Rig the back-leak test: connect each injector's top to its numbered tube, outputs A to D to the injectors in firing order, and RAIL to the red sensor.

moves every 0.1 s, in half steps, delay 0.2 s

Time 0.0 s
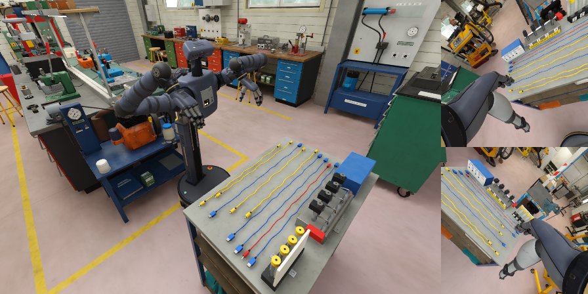C537 R468608438500600500584500445096t515488623i521606624m504606625r487607622l472604602e385606471 L541628525500600500416500555096t515512623i521394624m504394625r487393622l472396602e568590604

hold
Lm500502500
Li498500500m500519499r500511501l500502501
Li496500500m500544485r500542494l502524507
Li495500500m502555462r502563467l506554496
Lm502540457r503550448l507560468
Li498500500m502517470l505537455
Ll501511465
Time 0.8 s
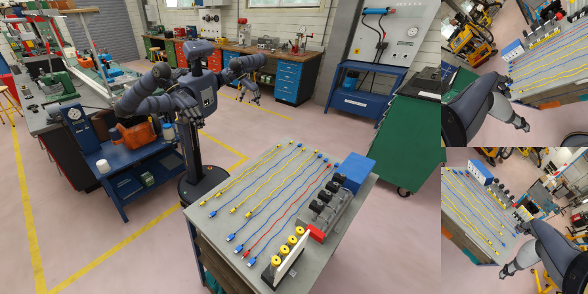C537 R468609438500600500584500445096t515488623i521606624m504606625r487607622l472604602e385606471 L541628525500600500416500555073t515512623i516395624m505453591r489457590l477451597e568590604

Lm500501494l500500486
Lm500500495r500499495l500499494
Rm500498500
Ri498500500m500481499r500489501l500498501 Lr500500498
Ri496500500m500456485r500458494l502476507 Lr500500499
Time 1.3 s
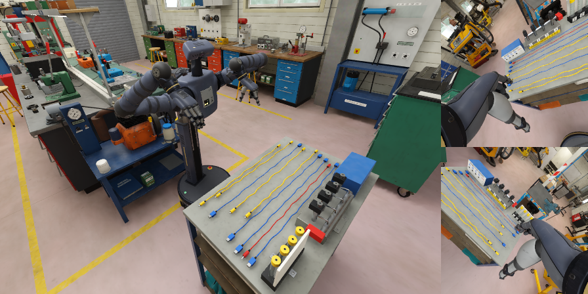C537 R468609438500600500584500445096t515488623i521606624m504606625r487607622l472604602e385606471 L541628525500600500416500555072t515512623i515394624m506457575r490460568l478461561e568590604

Ri495500500m502445462r502437467l506446496
Rm502460457r503450448l507440468
Ri498500500m502483470l505463455
Rl501489465
Rm500499494l500500486
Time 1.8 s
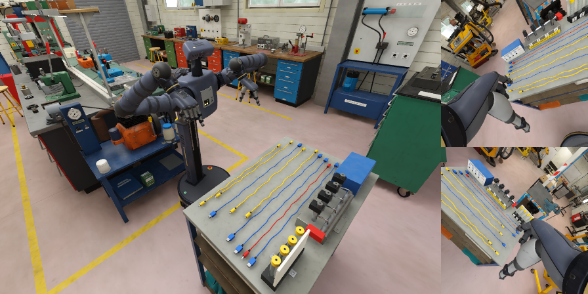C537 R468609438500600500584500445072t515488623i516604624m506545585r490540580l478541586e385606471 L541628525500600500416500555072t515512623i515394624m506457574r490460566l479461560e568590604

Rt500501500i500499500m500500495r500501495l500501494 Lt500499500i500501500
R495496503t500509501i500491501 L495496503t500491502i500508502
R488490508t500514501i500488501 L488490508t500488501i500512501
R482486514t500514499i500485495 L481486513t500486499i500515496
R478482516t500512493i500486489 L478482516t500489495i500512493e489478506
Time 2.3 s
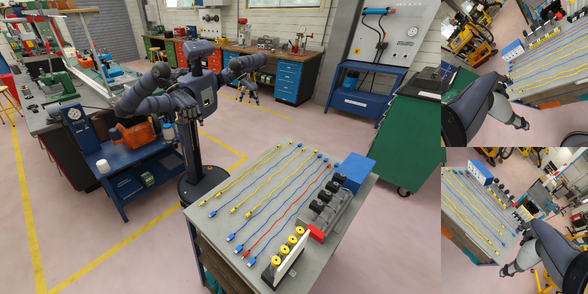C537 R467608439500600500584500445059t515496624i515596625m506543574r490540566l479539560e385606471 L540627525500600500416500555060t515504625i515403625m506457574r490460566l479461560e567589604

R478482516t500513485i500486483 L478482516t500489489i501513483e485468511
R481484513t501510485i501489488 L481484513t501489484i501511486e485470511
R486490509t501511489i501490494 L488490508t501489487i501510491e491480508
Rt501511495i501491499 L496496504t501487493i501510498
Rt501510498i501495500 Li500505500
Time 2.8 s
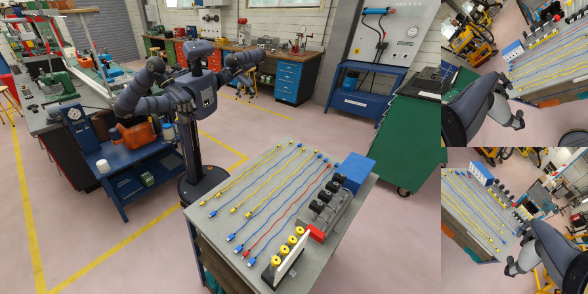C537 R462604442500600500584500445028t516516608i516574608m506543574r490540566l479539560e383607472 L535623529500600500416500555029t517485609i517424608m506457574r490460566l479461560e564583606

R501500499t500503500i500496500 Lt500496499i500505500
Ri500498500 L500500500i500503500
R499496501 L500496500
R499488501t500503500e500490500 L500488500t500498500e500488500
R500478500t501503499i501496499r500500499l500500499e500478500 L499478501t501500500e500476500
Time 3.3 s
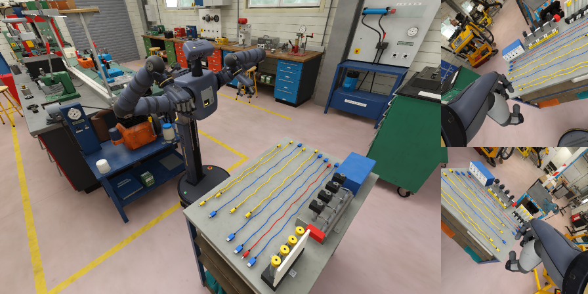C537 R462604442500600500584500445017t517524607i517568608m506543574r490540566l479539560e383606472 L535623529500600500416500555017t517477606i517432608m506457574r490460566l479461560e564583606

R500468500t501511496i502489495m500500497r500500497l500500498e500468500 L499468501t501493498i502508497m500500499r500500498l500500499e501466499
R501458501t501503499i501497499m500500499r500500499l501500500e500458500 L500460500t500498500i500501500m500499500r499500500l501500500e500460500
R501448501t500499501i499504502m500500501r500500501e500448503 L500450500t500492498i501506498m500500499r500500499l500500499e497456500
R500450500l500500501e500450503 L500450500t500501501i499496501m500500501r500500501l500500501e497458500
R499458501i499504501e499458501 L500456500e500460500
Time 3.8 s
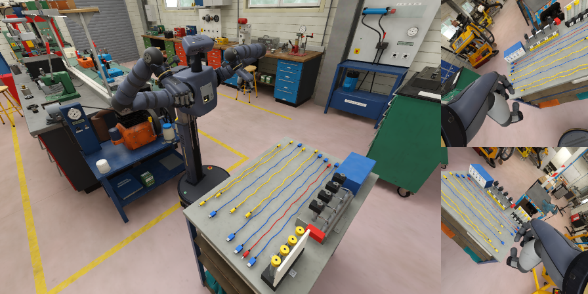C537 R462593442500600500584500445009t518530605i518563607m506543573r490540565l479539559e383596473 L535613529500600500416500555010t517471606i518436607m506456574r490460565l479461559e564573606

R500460500e500460500 L500460500e500460500
R500460500e500460500 L500460500l501500500e500460500
R500462500e500462500 L500462500e500460500
R501460501e500460500 L501460501e500460500
R501460501e501460499 L500462503e500460500
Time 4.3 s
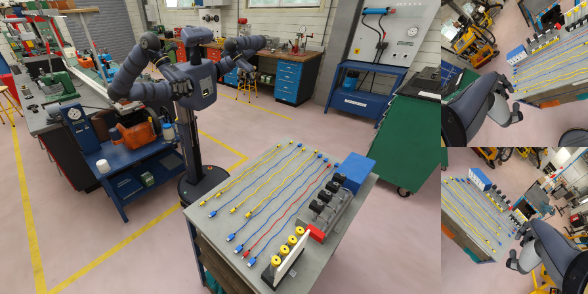C537 R462582442500600500584500445013t517527607i517567608m506543574r490540566l478539560e383585473 L535602529500600500416500555013t517473606i517433607m506457574r490460566l479461560e564562606

R500458500e500460500 L499460501e500460500
R500460500e500462500 L500462500e500462500
R500460500e500460500 L500460500e500462500
R500462500e500464500 L500462500e500462500
R499462501e500462500 L500462500e500462500
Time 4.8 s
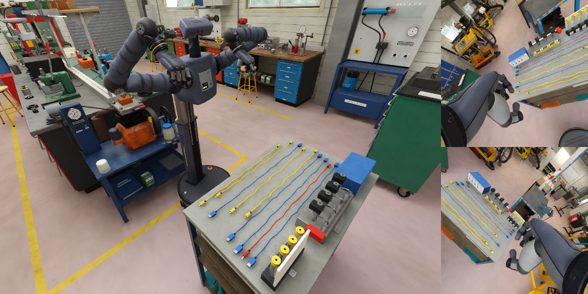C537 R462572442500600500584500445013t517527607i517567608m506543574r490540566l478539560e383576473 L535592529500600500416500555013t517473606i517433607m506457574r490460566l479461560e564554606

R500462503e500462500 L500462500e500462500
R501462501e500462500 L500462500e500462500
R500462500e500462500 L500462500e500462500
R500464500e499464499 L500464500e501462499
R500462500e500464497 L500462500e503460500
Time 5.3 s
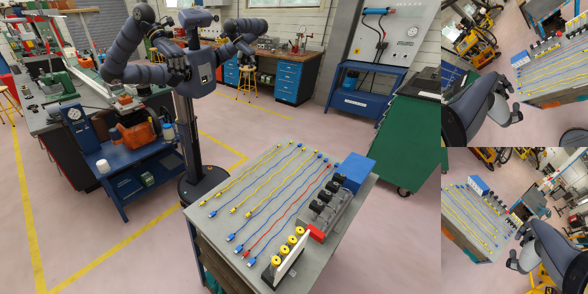C537 R462561442500600500584500445013t517527607i517567608m506543574r490540566l478539560e383563473 L535580529500600500416500555013t517473606i517433607m506457574r490460566l479461560e564541606

R500464500e501466496 L500464503e503460500
R500472500e501474496 L500470503e503464500
R500482500e500484497 L500482500e500476500
Le500492500
hold
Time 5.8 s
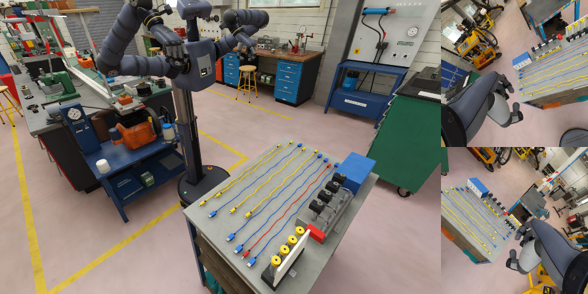C537 R462553442500600500584500445013t517527607i517567608m506543574r490540566l478539560e383556472 L535572529500600500416500555013t517473606i517433607m506457574r490460566l479461560e564532606

hold
hold
hold
B500500501
B500500509
B500500523
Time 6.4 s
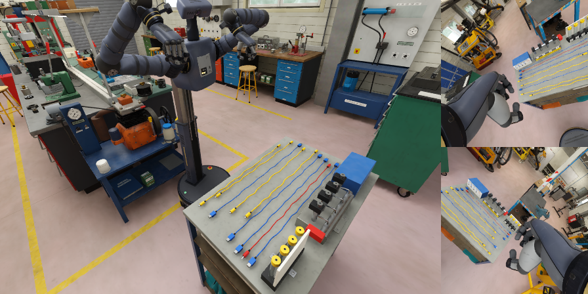C537 R462553442500600500584500445013t517527607i517567608m506543574r490540566l478539560e383556472 L535572529500600500416500555013t517473606i517433607m506457574r490460566l479461560e564532606

R503500503 L503500503 B500500538
R507498504 B500500551
B500500561
R504498504 B500500568
L502498504 B500500572
